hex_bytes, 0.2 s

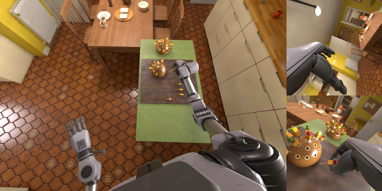R 271 733 486, -18 98 4, 1 -4 100, 2, tips 14 34 123, 21 56 125, 5 45 63, -12 43 56, -28 40 51. L -355 580 -4, -63 60 49, -1 62 -78, 96, tips 15 12 123, 26 -105 124, 5 -106 125, -16 -106 122, -40 -102 103. Base. Camera 840, 0 95 31, 100 0 0

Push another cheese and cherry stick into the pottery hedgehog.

8ADA0E84B80E72966DFFF800800800800800800800800800800800800800800800800800800800800800000800800800800800800800800800800800800800800800800800800
